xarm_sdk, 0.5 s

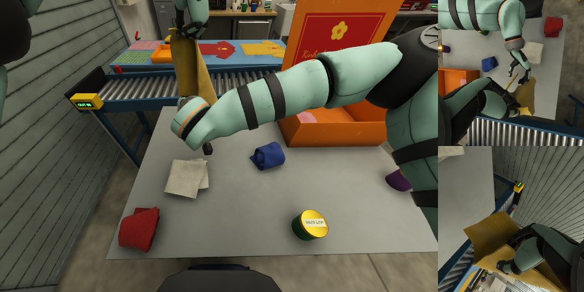R 587 55 221, 83 -41 -38, 43 90 -4, 34, tips 13 16 105, 18 63 105, 4 63 105. L 614 84 386, 53 55 -64, 32 57 76, 0, tips 10 -32 105, 18 -38 104, 3 -40 107. Base. Head 0 36. Camera 212 0 475, 64 0 -77, 0 -100 0
right.set_servo_cartesian([587.2, 54.7, 220.7, -174.6, 67.8, 159.7])
right.set_gripper_position(359)
right.move_thumb(12.8, 16.3, 104.7)
right.move_index(17.5, 62.8, 105.2)
right.move_middle(3.7, 63.1, 105.2)
left.set_servo_cartesian([614.0, 83.8, 386.4, 130.2, 7.4, 142.3])
left.set_gripper_position(0)
left.move_thumb(10.0, -32.0, 104.8)
left.move_index(17.9, -38.0, 104.1)
left.move_middle(3.3, -40.4, 106.7)
base.move(0.0, 0.0, 0.0)
head.move(0.1, 35.6)

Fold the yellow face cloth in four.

right.set_gripper_position(357)
right.move_thumb(12.6, 16.4, 104.7)
right.move_index(17.6, 62.9, 105.2)
right.move_middle(4.0, 63.3, 105.3)
left.set_servo_cartesian([613.9, 83.9, 386.5, 130.2, 7.4, 142.3])
left.move_thumb(18.6, -73.0, 79.0)
left.move_index(14.1, -13.7, 88.1)
left.move_middle(4.9, -23.9, 96.2)
